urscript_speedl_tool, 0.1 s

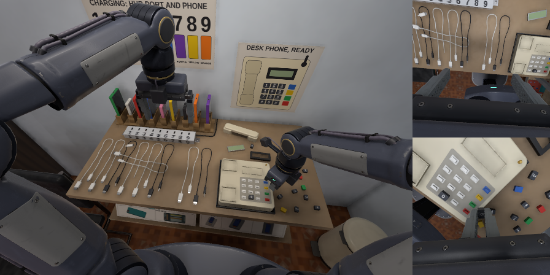R 230 569 289, 0 100 0, 76 0 65, 12. L -104 344 382, 0 100 0, 99 0 -12, 110. Base. Camera 1511, 0 75 66, 100 0 0

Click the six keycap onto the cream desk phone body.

speedl(in_tool([0.102, -0.025, 0.020, -0.02, 0.02, -1.75]), a=5) # right
rq_move(255) # right
speedl(in_tool([0.000, 0.000, 0.000, 0.00, 0.00, 0.00]), a=5) # left
rq_move(0) # left
set_base([0.000, 0.000, 0.00])
